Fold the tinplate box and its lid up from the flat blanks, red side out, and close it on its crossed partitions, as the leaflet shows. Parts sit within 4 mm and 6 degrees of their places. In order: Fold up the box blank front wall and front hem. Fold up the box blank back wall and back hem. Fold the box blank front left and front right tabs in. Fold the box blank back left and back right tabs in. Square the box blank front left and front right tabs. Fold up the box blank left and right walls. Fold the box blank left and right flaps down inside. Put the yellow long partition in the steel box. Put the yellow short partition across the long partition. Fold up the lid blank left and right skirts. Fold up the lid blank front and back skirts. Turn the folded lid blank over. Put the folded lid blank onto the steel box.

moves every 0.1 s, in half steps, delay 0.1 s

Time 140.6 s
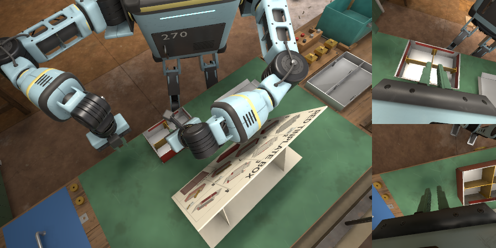C559 R433658326500600500578500563016e368596365 L476658341456572554577500563016e558618364

B487471539
B485468543
B484466547
B484464550
B484464550
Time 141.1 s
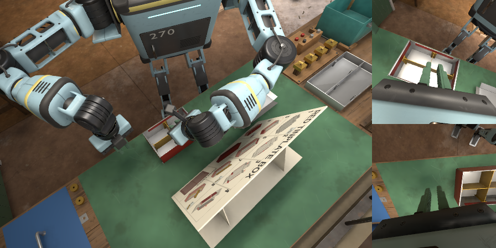C559 R436658324500600500567500574016e365596352 L476658346448572546566500575016e553618382

B484464549
B485466546
B486469543
B488473538
L502500500 B490477532
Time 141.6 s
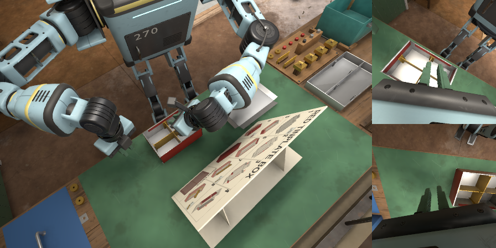C559 R439658322500600500554500584016e365596340 L475658350441572537553500585016e546618396

B492483524
B494489516
B497495508
hold
hold
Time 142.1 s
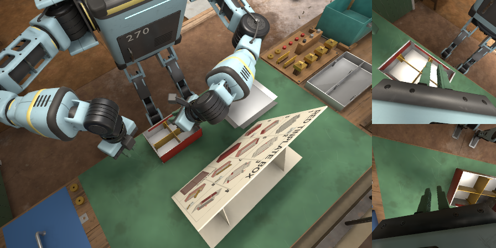C559 R441658322500600500547500588016e366596334 L474658353439572532546500589016e542618404

hold
hold
R545500525507506493500 L547502523493506493500
R592500547513514488500 L596504547484512484500
R612500559515516488500 L622504556482512482500
